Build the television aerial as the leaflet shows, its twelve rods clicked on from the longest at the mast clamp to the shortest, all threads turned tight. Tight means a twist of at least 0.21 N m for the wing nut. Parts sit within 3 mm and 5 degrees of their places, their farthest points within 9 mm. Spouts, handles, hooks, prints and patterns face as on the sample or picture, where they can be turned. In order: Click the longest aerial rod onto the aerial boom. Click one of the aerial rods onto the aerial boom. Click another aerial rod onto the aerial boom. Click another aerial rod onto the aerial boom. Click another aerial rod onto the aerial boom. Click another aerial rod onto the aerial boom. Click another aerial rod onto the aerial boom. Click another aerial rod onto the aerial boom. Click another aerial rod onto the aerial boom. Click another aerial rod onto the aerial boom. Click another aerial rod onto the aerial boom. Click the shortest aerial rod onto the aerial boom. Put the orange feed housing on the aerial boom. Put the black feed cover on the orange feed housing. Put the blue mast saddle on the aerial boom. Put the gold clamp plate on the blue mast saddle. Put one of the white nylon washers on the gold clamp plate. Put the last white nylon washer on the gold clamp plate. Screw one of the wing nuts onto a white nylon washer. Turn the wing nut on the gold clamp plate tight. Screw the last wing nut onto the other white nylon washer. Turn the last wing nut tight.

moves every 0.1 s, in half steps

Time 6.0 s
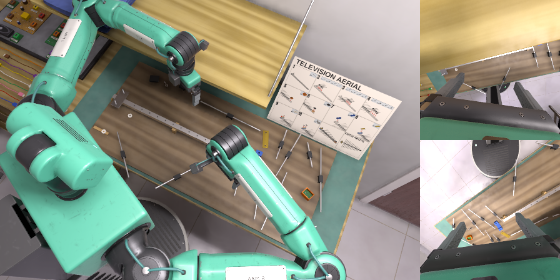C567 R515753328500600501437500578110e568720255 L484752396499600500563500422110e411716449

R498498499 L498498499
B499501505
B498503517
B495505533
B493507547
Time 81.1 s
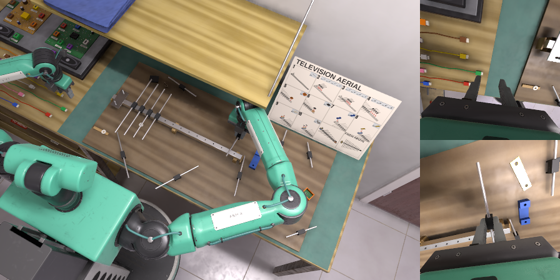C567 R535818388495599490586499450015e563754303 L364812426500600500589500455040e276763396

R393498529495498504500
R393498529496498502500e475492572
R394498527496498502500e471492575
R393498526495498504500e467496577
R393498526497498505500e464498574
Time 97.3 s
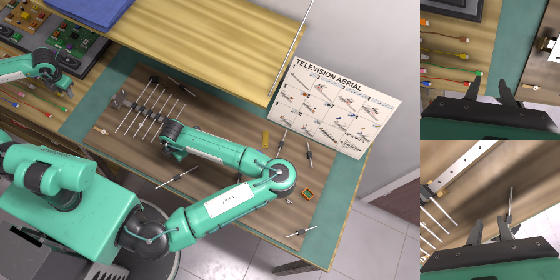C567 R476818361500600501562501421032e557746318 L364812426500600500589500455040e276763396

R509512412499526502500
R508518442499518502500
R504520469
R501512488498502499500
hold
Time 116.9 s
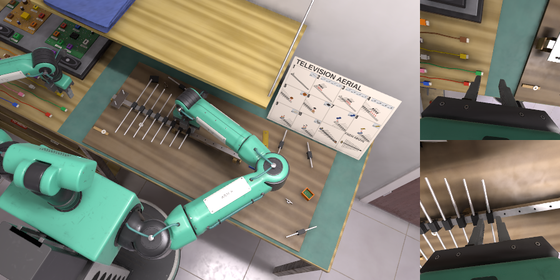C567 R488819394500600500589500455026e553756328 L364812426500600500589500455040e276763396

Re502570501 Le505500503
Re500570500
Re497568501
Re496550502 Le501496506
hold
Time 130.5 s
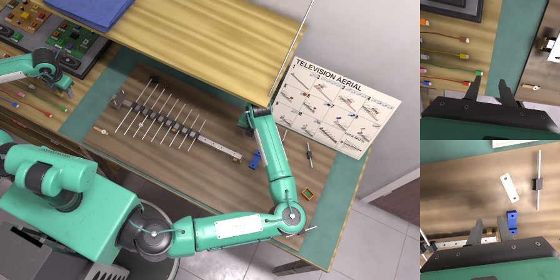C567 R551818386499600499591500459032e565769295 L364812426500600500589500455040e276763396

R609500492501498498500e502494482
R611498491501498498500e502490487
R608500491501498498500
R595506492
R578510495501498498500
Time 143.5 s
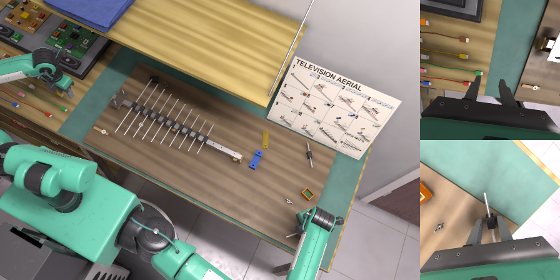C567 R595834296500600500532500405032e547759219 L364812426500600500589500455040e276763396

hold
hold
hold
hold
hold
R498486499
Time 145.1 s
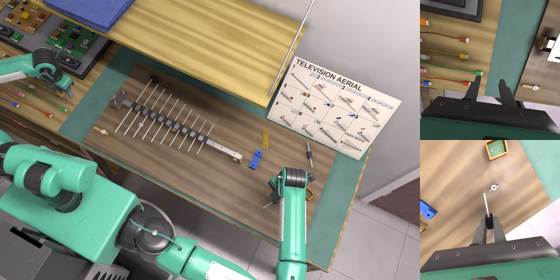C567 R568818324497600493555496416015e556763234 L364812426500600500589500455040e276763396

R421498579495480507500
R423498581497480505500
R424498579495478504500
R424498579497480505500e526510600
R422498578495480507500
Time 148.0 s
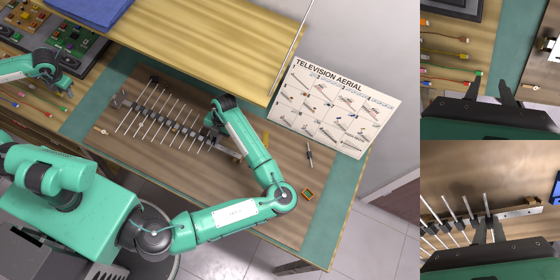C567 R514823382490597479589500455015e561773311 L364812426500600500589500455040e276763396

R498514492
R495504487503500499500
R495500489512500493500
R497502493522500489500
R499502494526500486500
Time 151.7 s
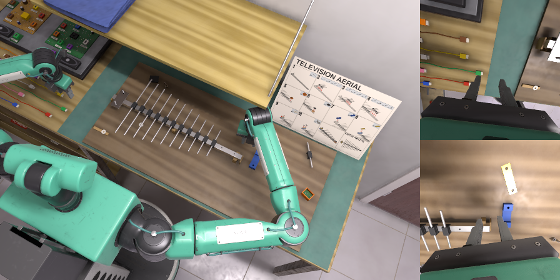C567 R550816378499600500596501473032e566768288 L364812426500600500589500455040e276763396

R612498489501482498500
R612498489501482498500
R612500489500482500500
R612500489500482500500
R610500488501482498500
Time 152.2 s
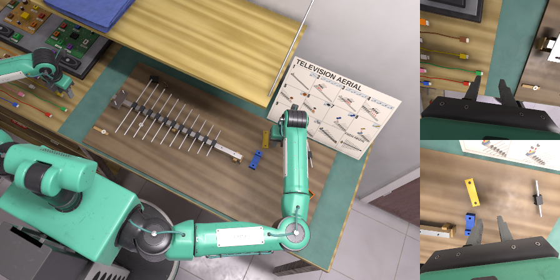C567 R580816375499600500599501490032e566768284 L364812426500600500589500455040e276763396

R609498490501482498500e500490514
R611502491501482498500
R608506491501484498500
R596516491501486498500
R578522493501486498500
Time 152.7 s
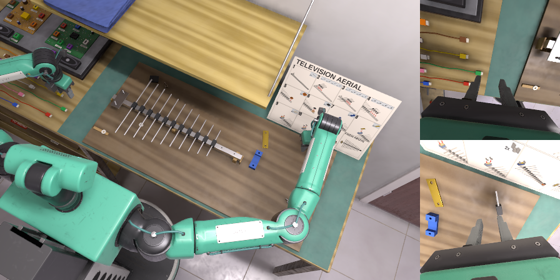C567 R608818373499600500600501504032e566767289 L364812426500600500589500455040e276763396

R547524496
R520520499499496497500
R506512499
hold
hold
hold
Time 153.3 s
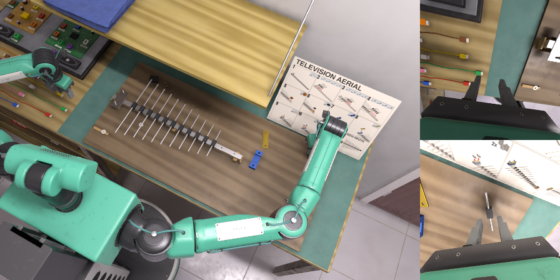C567 R612822372500600500600500508032e565769292 L364812426500600500589500455040e276763396

hold
hold
R497496501
R496496502
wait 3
R499506497
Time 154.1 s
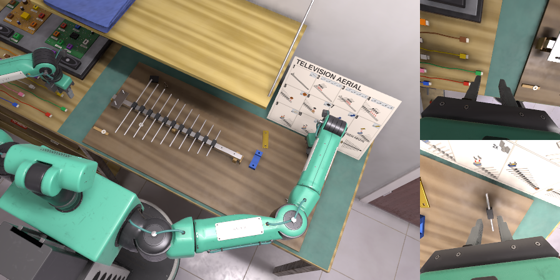C567 R612822373500600500600500508032e565769292 L364812426500600500589500455040e276763396

R499514497
R498528499500502500500
R498538499
R498540499
R498532499
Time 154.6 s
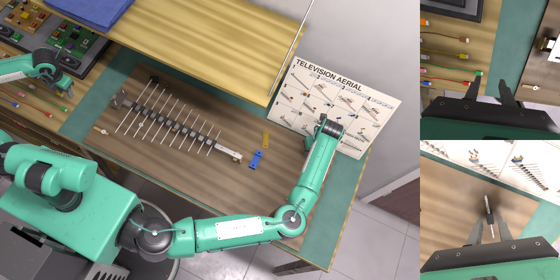C567 R612830373500600500600500507032e565772293 L364812426500600500589500455040e276763396

R498520499
R499512497
hold
R498500499
R498498499500502500468
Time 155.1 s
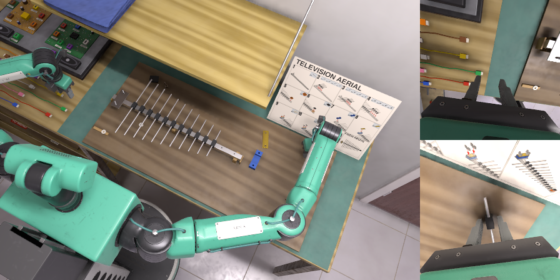C567 R612834373500600500600500507032e565773293 L364812426500600500589500455040e276763396

hold
hold
hold
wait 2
R498486499
R497474498
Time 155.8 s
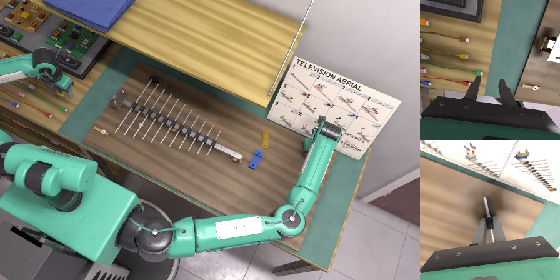C567 R612833373500600500600500506015e565773293 L364812426500600500589500455040e276763396

R487454498
R471442500499504502500
R442444504496510502500
R415456504493514503500
R398470503493516503500
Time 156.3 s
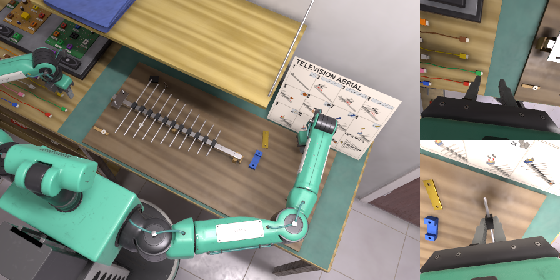C567 R601821374499600498600501500015e566769289 L364812426500600500589500455040e276763396

R393482504492518504500
R391492503492518504500
R390496505491518503500e499496504
R390498505491518503500
R389498506492518504500
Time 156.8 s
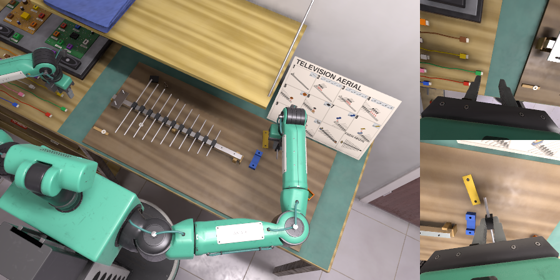C567 R573818375496600491599502483015e566768288 L364812426500600500589500455040e276763396

R388500504491518503500
R391498503491518503500
R393498504492518502500
R393498504492518502500
R400500504492516502500
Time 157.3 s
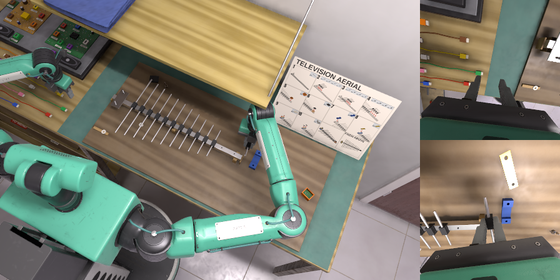C567 R544818377493598484594502467015e565770294 L364812426500600500589500455040e276763396

R410502504492516502500
R421502502494514501500e492500536
R434502501494510501500
R448504501496508502500
R461506500497506501500
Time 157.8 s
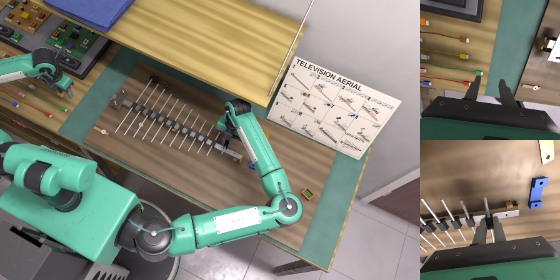C567 R524819378490597480590500456015e563771302 L364812426500600500589500455040e276762396

R478508500
R491508499
R499506497
hold
hold
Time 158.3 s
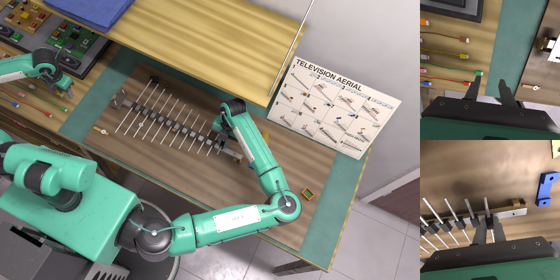C567 R522821378490597479589500455015e563772304 L364812426500600500589500455040e276762396

hold
hold
hold
R502498497
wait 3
R500510500
R500518500
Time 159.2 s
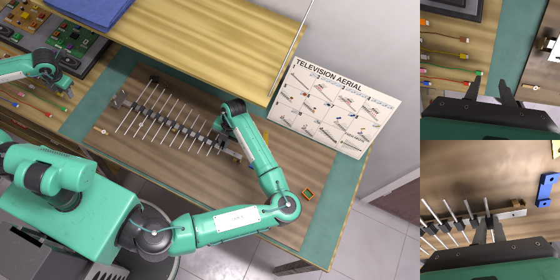C567 R522823378490597479589500455015e563772304 L364812426500600500589500455040e276762396

R497514493
R495504487
R495500487511500495500
R497502493522500489500
R499504494528500488500
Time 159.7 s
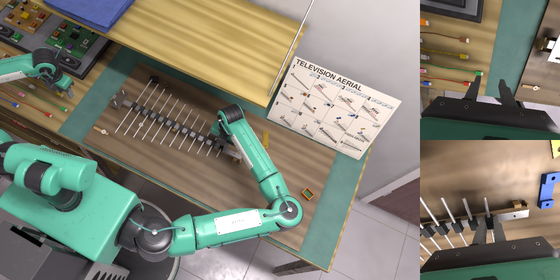C567 R521824377495599490589500455015e564772299 L364812426500600500589500455040e276762396

R499504497526500486500
R501512498516500491500
R500520500
R502524501
R503530499
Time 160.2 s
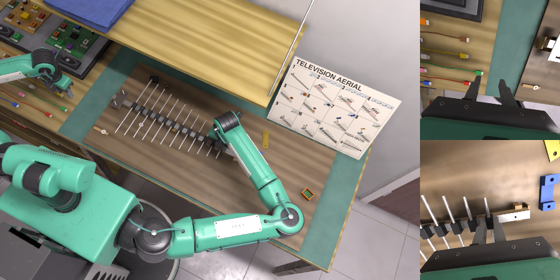C567 R521826377500600500589500455015e565773295 L364812425500600500589500455040e276762396

hold
hold
R501518498
R501506498
R501498498
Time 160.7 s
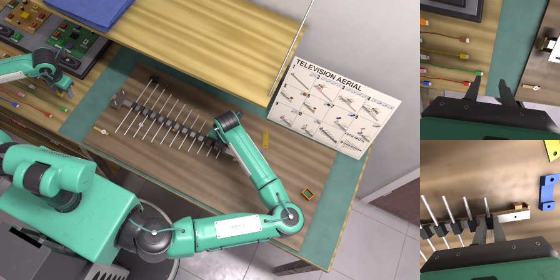C567 R521826377500600500589500455015e565773295 L364813426500600500589500455040e276763396

R501490498
R501488498
R501490498
hold
hold
R501502498
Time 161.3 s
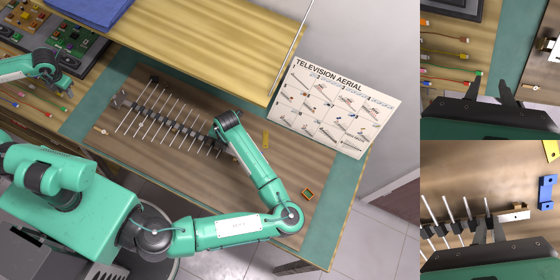C567 R521825377500600500589500455015e565773295 L364812426500600500589500455040e276762396

R501506498502500501511
R501506498
hold
hold
R499498497
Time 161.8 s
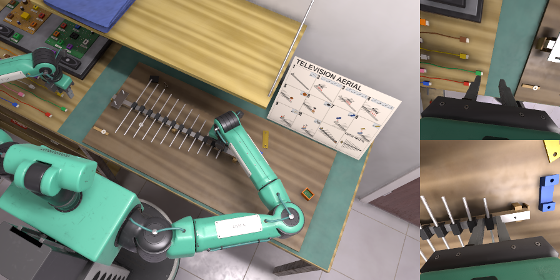C567 R521826377500600500589500455026e565773295 L364812426500600500589500455040e276762396

R499488497
R502476497
R520464489500502500500
R540456477500506500532
R566462460500510500500e508476442
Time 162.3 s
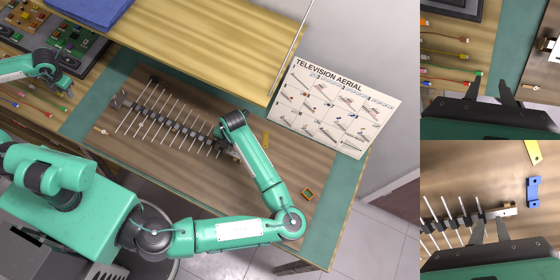C567 R527818374500600500588500453036e565771291 L364812426500600500589500455040e276762396

R584476451500512500500e508478425
R594488448500512500500
R597494447500512500500
R597498447500512500500
R595500446500512500500
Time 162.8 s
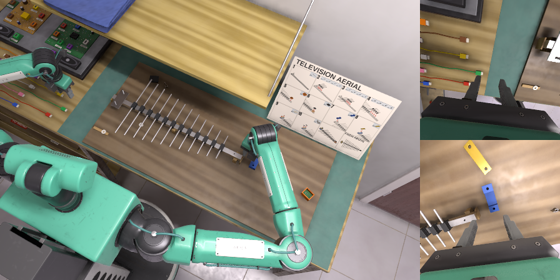C567 R552816360499600500582501443058e566767270 L364812426500600500589500455040e276763396

R595500446500512500500
R595498446500512500500
R594498448499512497500
R594498448499512497500
R594500448500512500500
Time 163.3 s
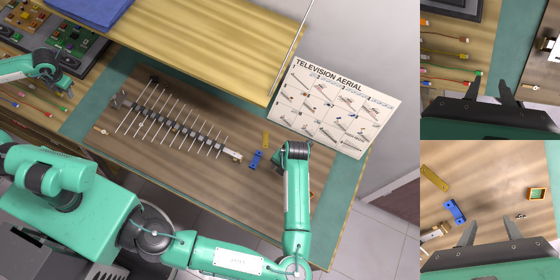C567 R578816346500600500575500434058e564766256 L364812426500600500589500455040e276763396

R595500446500512500500
R595504446501512498500
R591508448499512497500e499492484
R579514455498510499500
R564520466500508500500
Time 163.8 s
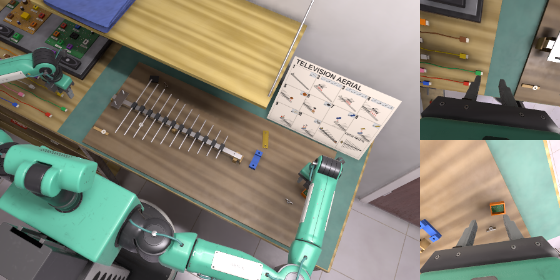C567 R602819334499600500568500427058e562765250 L364812426500600500589500455040e276763396

R539524478501506498500
R518520488
R503510495
R498502499
hold
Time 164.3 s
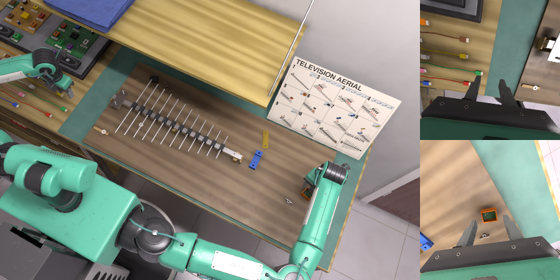C567 R606822332500600500567500426058e562766249 L364812426500600500589500455040e276763396

hold
R498498499
hold
R497498501
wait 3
R497504498
R497512498
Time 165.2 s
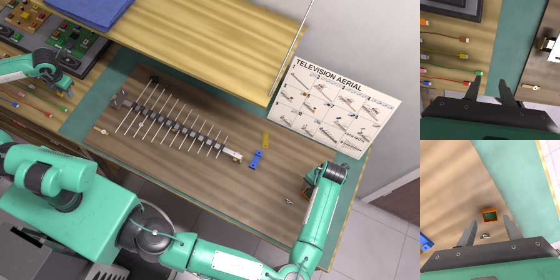C567 R605823332500600500567500426058e562766249 L364812426500600500589500455040e276763396

R495526497500502500500
R494536498
R496536499
R497528498
R497518498
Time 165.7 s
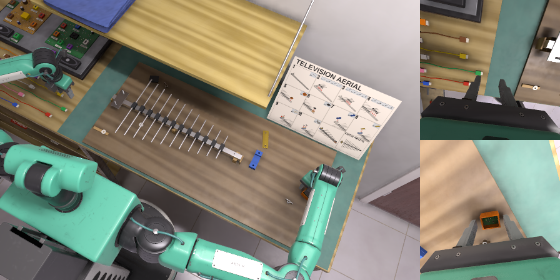C567 R605831332500600500566500425058e562767249 L364812426500600500589500455040e276763396

R498510499
hold
hold
R498498499500500500471
hold
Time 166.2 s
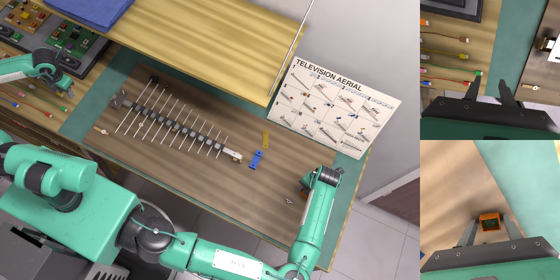C567 R605833332500600500566500425052e562767250 L364812426500600500589500455040e276763396

hold
hold
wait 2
R498488499
R497474498
R488454504
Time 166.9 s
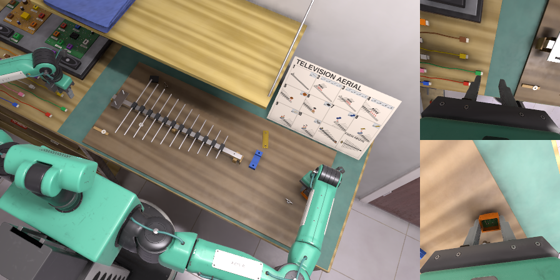C567 R605831332500600500566500425039e562767249 L364812426500600500589500455040e276763396

R474440514497496501500
R448442530493492503500
R423454545492488504500
R409470552492486504500
R405482551492486504500
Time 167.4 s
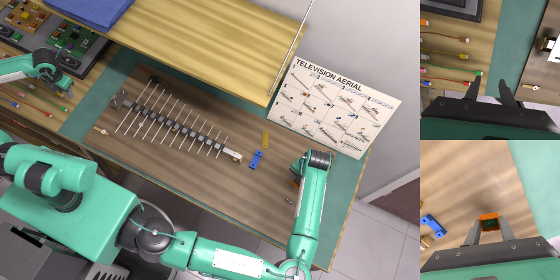C567 R590819340498600495572498431039e563766254 L364812426500600500589500455040e276763396

R405492551493486507500e512498550
R405496554493486507500
R405496554493486507500
R403498553493486507500
R403498553493484507500
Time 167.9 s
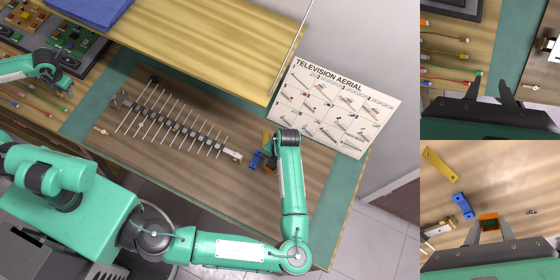C567 R564818355494599488581498441039e566767269 L364812426500600500589500455040e276763396

R406498552494486505500
R411500548494486505500
R419500544495488507500
R431502537495490507500
R441502533497492505500
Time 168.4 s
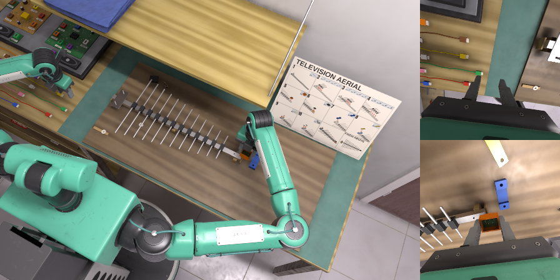C567 R542818368491598481587499451039e566770287 L364812426500600500589500455040e276763396

R453504526498492503500e494500547
R463506518498494503500
R480508508
R492510502
hold
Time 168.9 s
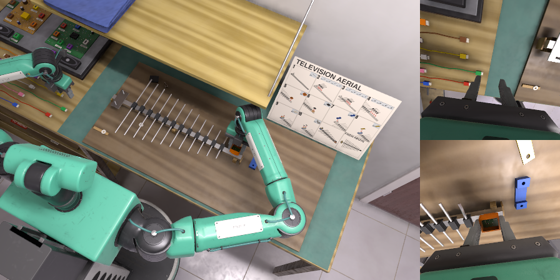C567 R534820372489597479589500455039e565770294 L364812426500600500589500455040e276763396

hold
hold
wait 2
R502498497
hold
hold
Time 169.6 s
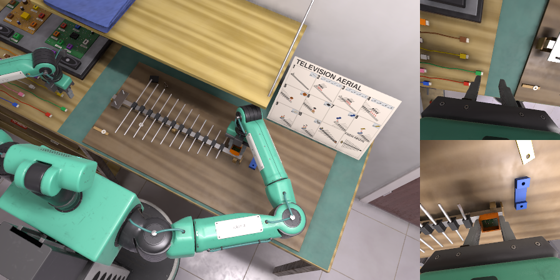C567 R534821372489597479589500455039e565770294 L364812426500600500589500455040e276763396

hold
R498510499
R499518497
R498514492
R495504487503500499500
